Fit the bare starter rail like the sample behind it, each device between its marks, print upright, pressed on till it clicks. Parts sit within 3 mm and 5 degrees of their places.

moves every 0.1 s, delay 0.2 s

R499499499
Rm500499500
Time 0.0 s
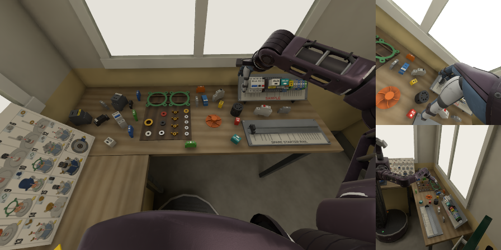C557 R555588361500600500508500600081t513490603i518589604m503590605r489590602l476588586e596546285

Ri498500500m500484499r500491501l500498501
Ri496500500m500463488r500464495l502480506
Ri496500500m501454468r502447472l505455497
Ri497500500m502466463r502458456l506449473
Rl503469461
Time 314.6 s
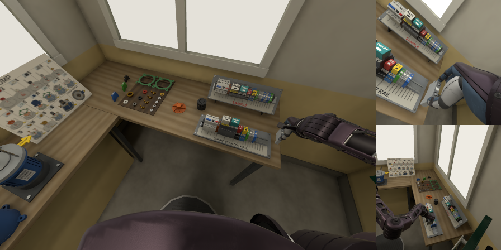C557 R596619319500600500546500589024t512513604i512560605m506538552r491536547l481536543e617553242

R497527517500497501500
R497533522501496501500
R497539524501495501500
R497541525501495501500
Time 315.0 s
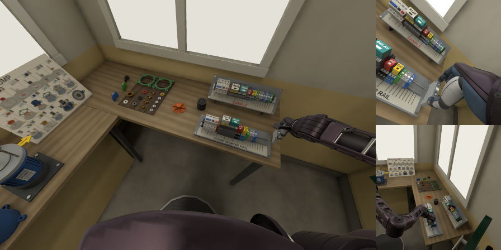C557 R596625323500600500544500590024t511513604i512560605m506538552r491536547l481536543e616554247

R497538522501495502500
R497532518501496501500
R498523510e492510516
R499514504501499500500e495505510
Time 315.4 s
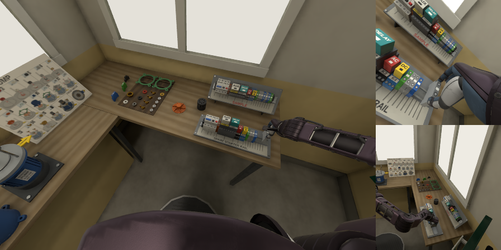C557 R595641332498600501538500592024t511513604i512560605m506538552r491536547l481536543e612560259

R500508500t502516497
R499504500
R499502500
R499500500
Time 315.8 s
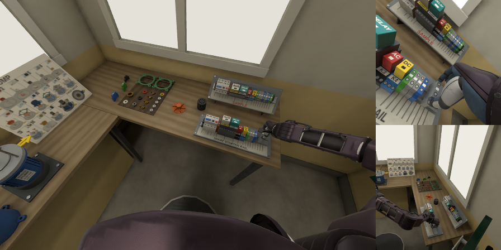C557 R595648335497600502536500593024t512513604i512560605m506538552r491536547l481536543e610563264

hold
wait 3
R500499499
hold
hold
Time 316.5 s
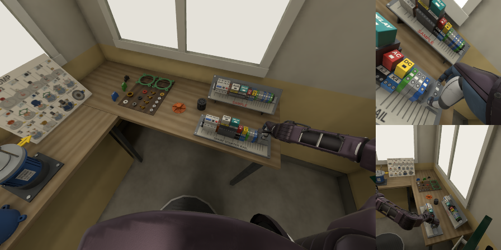C557 R594649335497600502536500593024t512513604i512560605m506538552r491536547l481536543e610563264

hold
R496501501500500501500
R493503502
R492504503500500501500
R493504502501500501500
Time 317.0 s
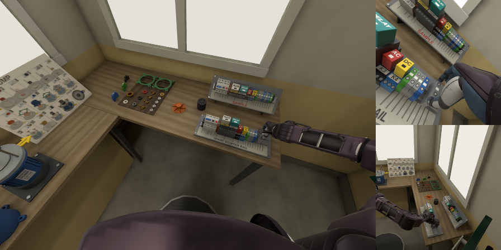C557 R594649335497600502536500593024t512513604i512560605m506538552r491536547l481536543e610563264

R495505501
R497506500500500501500
R499506500
R500506499
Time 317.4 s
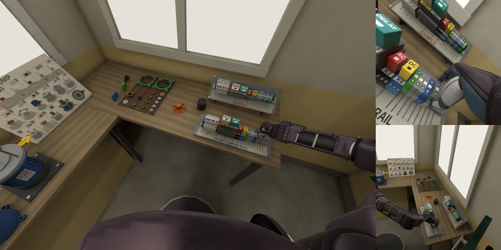C557 R592651336495600502536500593024t512513604i512560605m506538552r491536547l481536543e609565266

hold
hold
hold
R499505499
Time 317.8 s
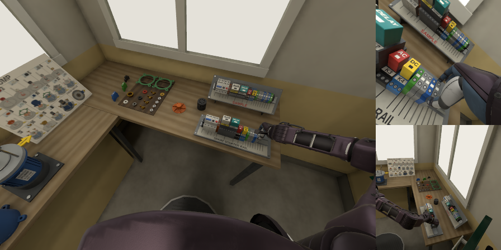C557 R592653336494600502536500593024t513513604i512560605m506538552r491536547l481536543e608566266

R499508499
R499511499
R500513499
R500516499
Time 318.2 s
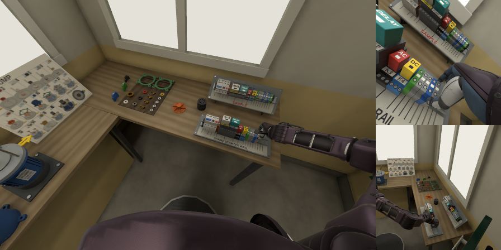C557 R592653337494600503536499593024t512512604i512560605m506538552r491536547l481536543e608566267

R500517499
hold
R500516498
R500512498
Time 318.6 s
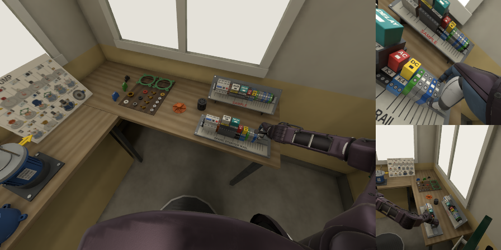C557 R593654338494600503536499593024t512511604i512559605m506538552r491536547l481536543e609567268

R500507498
R500503498
R500500498
R500499498
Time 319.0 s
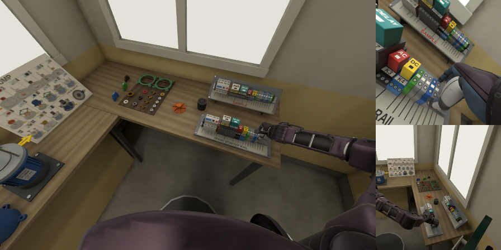C557 R592653337494600503536500593024t512511604i512559605m506538552r491536547l481536543e608567267

R500498499
R500498499
hold
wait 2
R500497499
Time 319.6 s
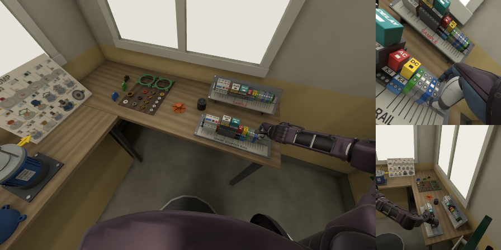C557 R592653336494600502536500593024t513512604i513560605m506538552r491536547l481536543e608566266

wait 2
R499498499t500512498i502488497
R499499499t500504500i501496500
Rt500499500i500501500
R499496500t500497500i499503500
R499488500t500495500i499505500
R498478502500501500500t500485500i500518500m500499504r500499503l501498502
R495467506500504500500t500490500i500515500m500499505l501497503e503483500
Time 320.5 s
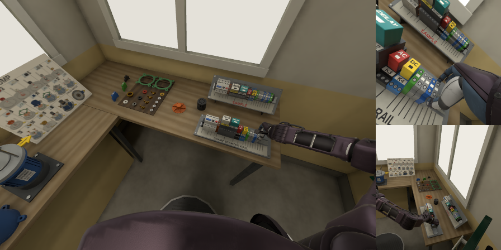C557 R592652336495600502536500593028t513510604i513562605m506538552r491536547l481536543e608566266

R493459510500508499500t500495500m500500505r500498506l500499503e502480502
R492456512499510499500t500501500m500500505r500499503l500500502e500482505
R492457512499510499500m500500504e499483506
R493464510499508499500m500499504r500500502l501500501
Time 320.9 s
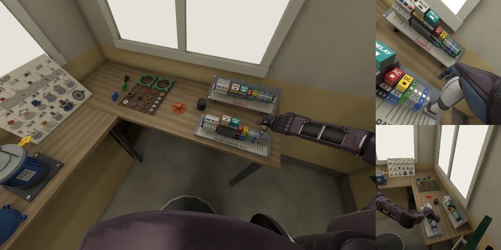C557 R590639339495600503543500590046t513499605i512578606m506537558r491534551l481533546e609560265

R494473508500505499500l501500501
R496485504l500500501
R498493502r500500502l500500501
Rl500500501
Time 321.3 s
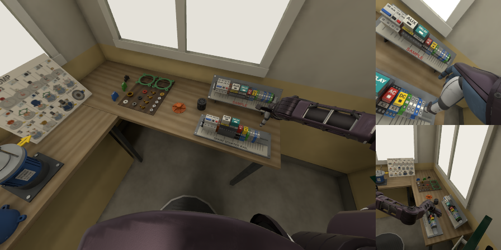C557 R588626343497600502551500586044t513500605i512578605m506536562r491534553l482533547e609554267

Rl500500501
Rl500500501
hold
R499500499l501500501
B504504506
B510510516
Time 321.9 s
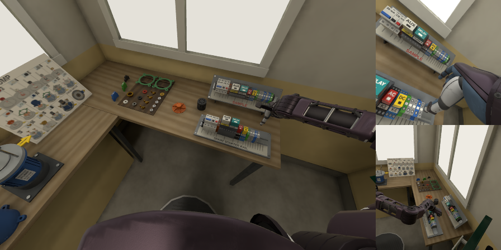C557 R588625343497600502551500586044t513500605i512578605m506536562r491534555l481533549e609554268

B516518529
Rl500499501 B522525540
B528531550
B533537558
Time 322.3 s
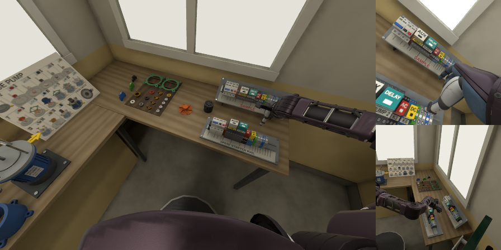C557 R587625344496600503551500586044t513500605i512578605m506536562r491534555l482533549e610554265

B538543567
B541547573
B542549578
B543551580
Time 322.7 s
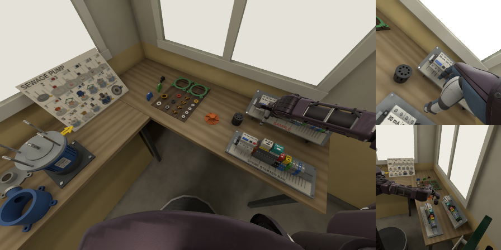C557 R588625343496600502551500586044t513500605i512578605m506536562r491534555l482532550e611554263

B543551580
B543551579
B541548575
B539545571
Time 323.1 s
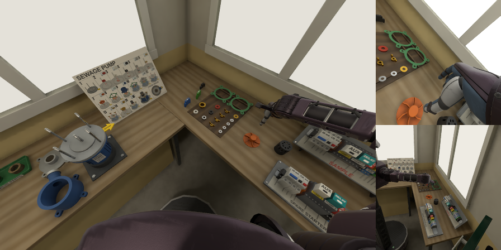C557 R588625343497600502551500586044t513500605i512578605m506536562r491534555l482532550e612554262

B535540563
B531535556
B525528545
B519521534
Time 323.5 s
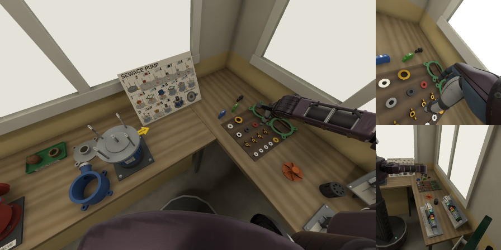C557 R588625343497600502551500586044t513500605i512578605m506536562r491534555l482532550e612554262

B514515524
B507507512
hold
hold
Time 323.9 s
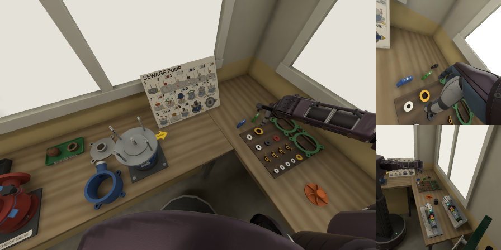C557 R589625343497600502551500586044t513500605i512578605m506536562r491534555l482532550e610554266

hold
hold
hold
hold
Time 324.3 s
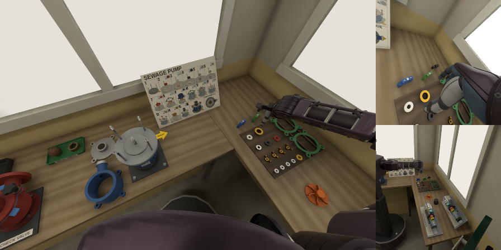C557 R588625343496600502551500586044t513500605i512578605m506536562r491534555l482532550e609554268

hold
hold
R495508505500503500500
R491516511500507499500
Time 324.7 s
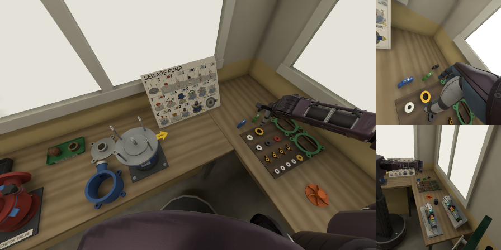C557 R588625343497600502551500586044t513500605i512578605m506536562r491534555l482532550e609554268

R488525517499511499500
R487529520499515498500
R486531521499517499500
R486532522499518498500
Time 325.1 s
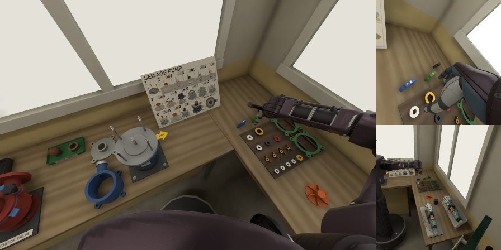C557 R585632348497600502560500580044t513500605i512578605m506536562r491534555l482532550e605557274

R487531520499517499500e465521531
R487528518499514499500
R491522512500509499500
R495517506500505499500
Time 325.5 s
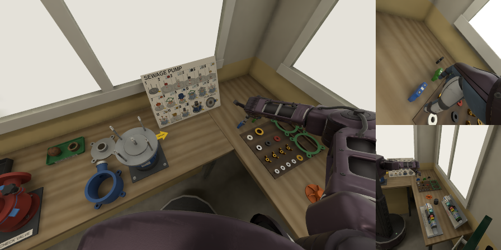C557 R580645356499600500577501563044t513500605i512578605m506536562r491534555l482532550e592566288

R498509501
hold
R499500499
hold
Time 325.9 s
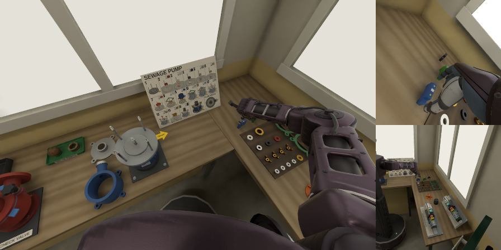C557 R578651359500600500581500558044t513500605i512578605m506536562r491534555l482532550e584571292

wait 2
R500505500500501500500
R500511500
R499513499500501500500
R499510499
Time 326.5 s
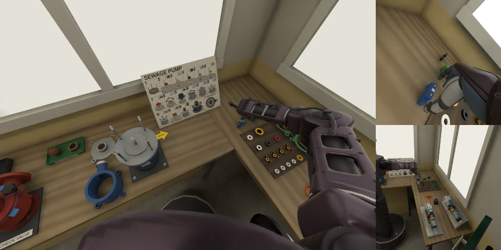C557 R579653359500600500582500558044t513500605i512578605m506536562r491534555l482532550e584572293

R499505499
hold
hold
Rt500505500i500495500
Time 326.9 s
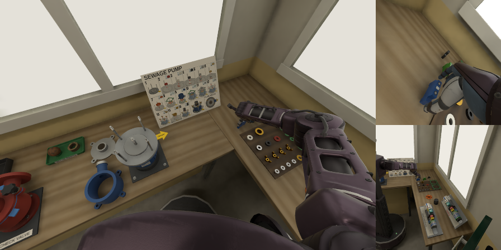C557 R579656359500600500582500557044t513500605i512578605m506536562r491534555l482532550e582575293

Rt500511500i500489500
Rt500511500i500489500
Rt500510500i500489500
Rt500508500i500488500
Rt500508500i500492500
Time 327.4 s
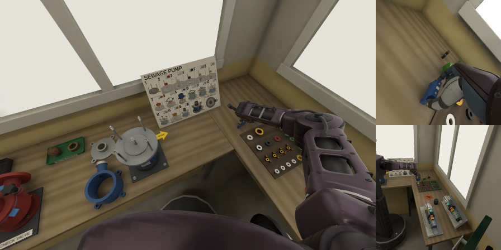C557 R579656359500600500582500557029t513511605i512567606m506536562r491534555l482532550e582575293

Rt500500499i501496499
Rt501506499i502491498m500500498r500500498l500501498
R499498499t501508499i502490498m500500497l501500498
R499489499t501510499i501489498r500500497l501500498
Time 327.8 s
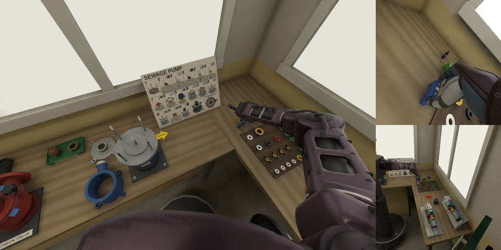C557 R579656359500600500582500557025t512512605i512563606m506536562r491534555l482532550e582575293

R500478498t501512498i501488498m500500497l501500498
R503466495500497500500t501513498i501487497m500500497r500500498e518476495
R505458491500493500500t501515498i502486497r500500498l500500498
R508455486500490500500t501516497i502484496m500500497r500500498l500500498
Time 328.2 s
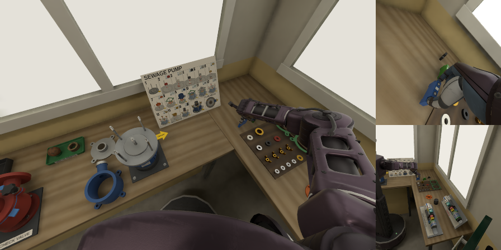C557 R579651359500600500582500558023t513513604i513561605m506537559r492534552l482533547e584573292

R510457484500488500500
R509465486500490500500m500500497r500500498l500501498
R506474489500494500500
R502485494500497500500
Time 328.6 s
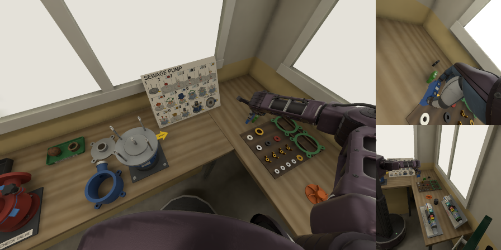C557 R583634354500600500573500568023t513513604i513561605m506537555r492534550l482533545e595561286

Rm500501499r500501499l500501499
hold
hold
R499499499
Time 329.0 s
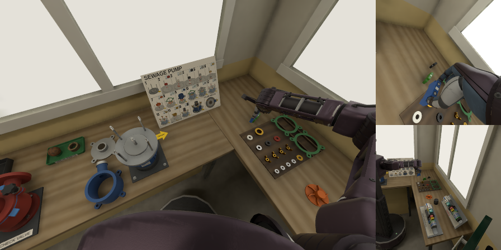C557 R584629352500600500570500571023t513513604i513561605m506537553r492534548l482535543e600558281

Rt500516497r500501499 B498498497
B494494490
B487487478
B479480466
B472473455
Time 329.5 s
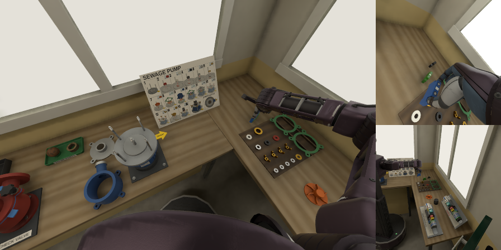C557 R584629351500600500570500571023t512514604i513561605m506537553r492535548l482535543e601558280

B466468446
B462464438
B457461431
B453458425
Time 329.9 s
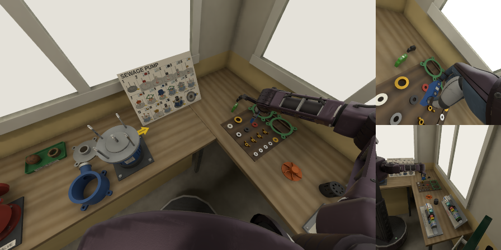C557 R584629351500600500570500571023t512514604i513561605m506537553r492535547l482535543e600557280

B451457423
B450456421
B450455421
B452457423
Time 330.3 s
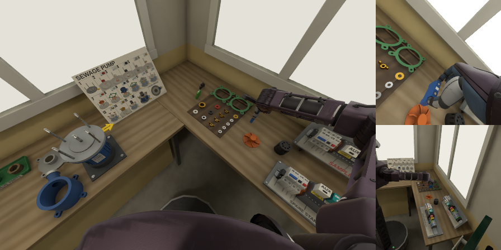C557 R584629351500600500570500571023t512514604i513561605m506537553r492535547l482535543e600558280

B454459428
B457462432
R498499499 B462465439
B469470448
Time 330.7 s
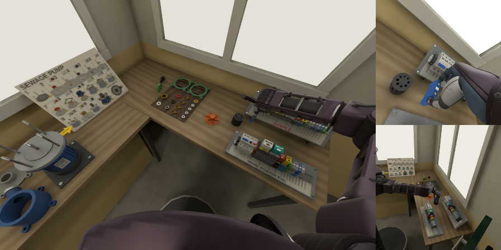C557 R583629352500600500570500571023t512514604i513561605m506537553r492535547l482535543e599558281

B475476459
B481482469
B488489480
B496495492
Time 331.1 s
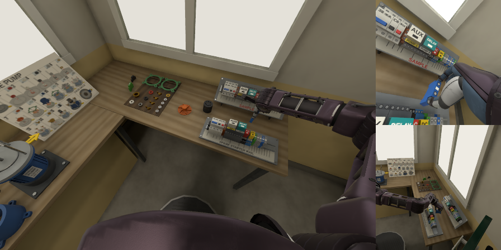C557 R583629352500600501570500571023t512514604i513561605m506537553r492535547l482535543e599558282

hold
hold
hold
hold
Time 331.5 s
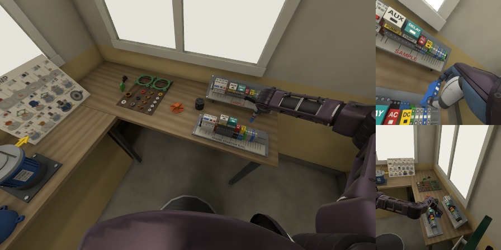C557 R583629352500600501570500571023t512514604i513561605m506537553r492535547l482535543e599558282

hold
hold
hold
R504501492500497500500
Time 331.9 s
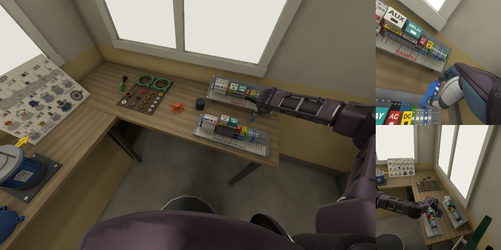C557 R584629352500600500570500571023t512514604i513561605m506537553r492535547l482535543e600558281

R509502484501493500500
R514504477501489501500
R515505475501486501500t502516497r500501499
R515509475501484501500
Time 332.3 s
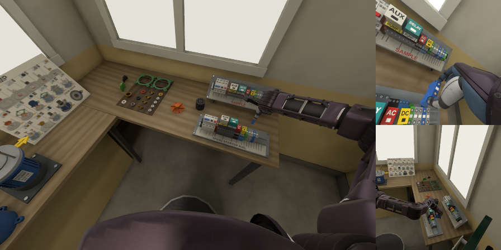C557 R586630349500600501567500574023t512514604i513561605m506537553r492535547l482535543e603558277

R514513476501483501500
R513519480501484501500
R510522484501485501500
R507527488500489501500
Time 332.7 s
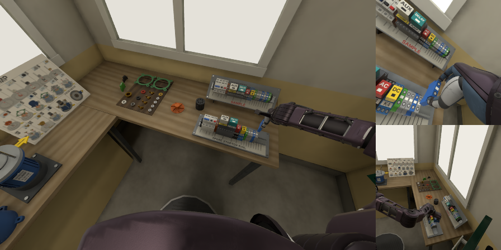C557 R592633340498600502550500586023t513514604i513561605m506537553r492536547l482535543e610558266

R504529492500494501500
R502524496
R500516498500499500500e497506505
R499508499e498502504
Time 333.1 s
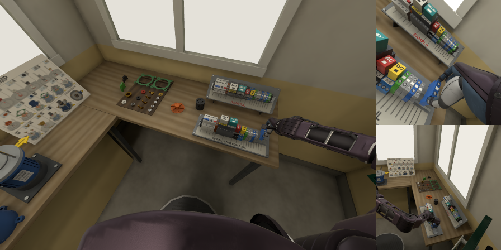C557 R595644335496600502536500593023t513514604i513561605m506537553r492536547l482535543e611562261

R499504500e499500502
hold
R499501500
hold
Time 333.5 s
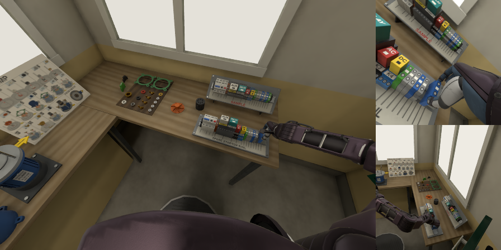C557 R595649334496600502535500594023t513514604i513561605m506537553r492536547l482535543e610563263

hold
hold
R496501500
R493502501501499499500
R492503502
